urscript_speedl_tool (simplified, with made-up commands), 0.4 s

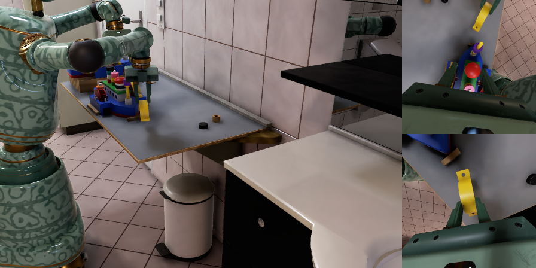R -201 440 1290, 1 100 -1, 97 -1 22, 29. L -306 349 1512, 26 88 -41, -84 0 -54, 53. Base. Camera 1331, 1 40 91, 100 -2 0

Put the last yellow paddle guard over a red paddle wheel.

right: speedl(in_tool([0.102, -0.097, -0.195, 0.00, -0.01, -0.16]), a=5)
right: rq_move(198)
left: speedl(in_tool([-0.175, -0.055, -0.145, 0.00, 0.00, 0.00]), a=5)
left: rq_move(132)
set_base([0.000, 0.000, 0.000])
